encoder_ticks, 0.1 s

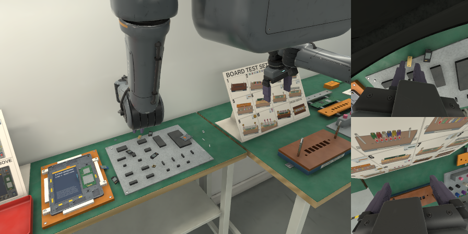R joints -35 10 8 135 3 -100 -1, 238 -351 174, 1 -20 -98, -4 -98 20, 94. L joints 15 1 -7 70 -26 -84 -2, 498 176 40, 0 0 -100, -56 -83 0, 22. Torso joints 597. Base. Camera -362 405 587, 78 -38 -49, -46 -89 -6
1654,2159,2134,3580,2079,907,2036,94,2215,2056,1969,2847,1754,1089,2031,22,597,0,0,2048

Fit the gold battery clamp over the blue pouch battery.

1655,2159,2134,3580,2079,907,2036,94,2220,2059,1960,2826,1771,1106,2044,22,597,0,0,2048
